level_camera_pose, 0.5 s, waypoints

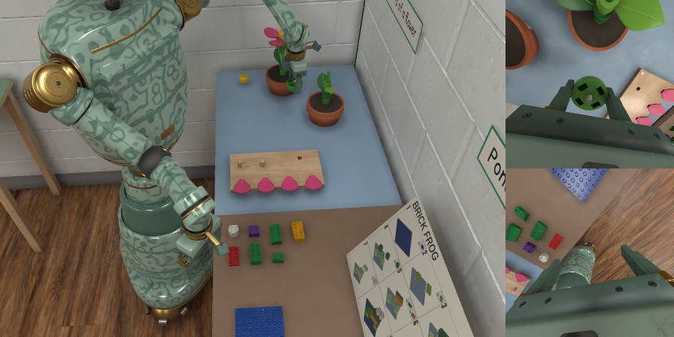R -157 970 623, -4 100 3, -55 0 -84, 110. L 122 991 1355, 1 100 0, 24 -1 -97, 57. Base. Camera 1896, -2 72 69, 100 3 0
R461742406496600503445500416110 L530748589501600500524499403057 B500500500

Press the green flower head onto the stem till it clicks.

L559726597502600500512499401047
